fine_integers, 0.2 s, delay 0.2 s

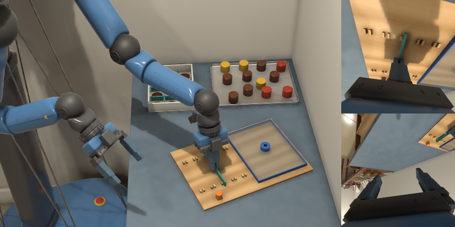R 405 -290 225, 72 -26 -64, 35 94 0, 94. L 602 -56 30, 15 -20 -97, 81 59 0, 3. Base. Camera 798 -1248 1358, -20 71 -68, 97 23 -4
40457,-28964,22525,4005,22412,-1860,9400,60169,-5595,2992,13158,26011,-1658,335,0,0,0

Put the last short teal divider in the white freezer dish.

40448,-28958,22528,4005,22412,-1860,9400,60016,-5451,5161,13077,26124,-1560,6,-2,-7,-2
